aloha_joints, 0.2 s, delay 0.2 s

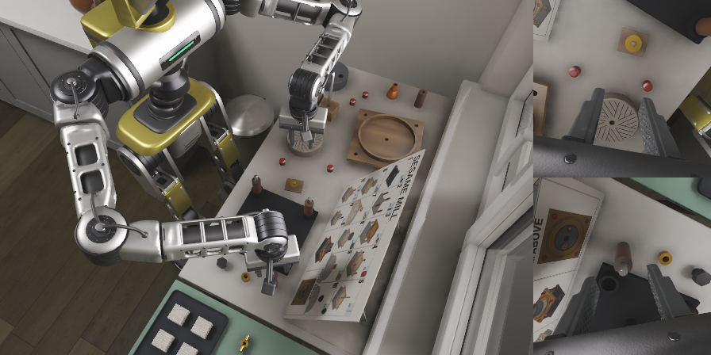R joints 80 36 -94 85 -97 79 -89, 496 -180 115, 0 1 -100, -66 -75 0, 52. L joints 67 42 -78 122 73 -95 14, 350 130 152, 0 0 -100, -90 -45 0, 38. Torso joints 462. Base. Camera 716 -427 1033, -36 40 -85, 78 62 -3
[1.172, 0.731, -1.366, 2.125, 1.281, -1.662, 0.240, 0.34, 1.399, 0.636, -1.649, 1.484, -1.693, 1.375, -1.553, 0.48, 0.462, 0.000, 0.000, 0.000]

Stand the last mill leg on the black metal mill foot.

[1.173, 0.729, -1.367, 2.125, 1.280, -1.664, 0.243, 0.34, 1.354, 0.622, -1.664, 1.451, -1.720, 1.329, -1.565, 0.48, 0.462, 0.000, 0.000, 0.000]
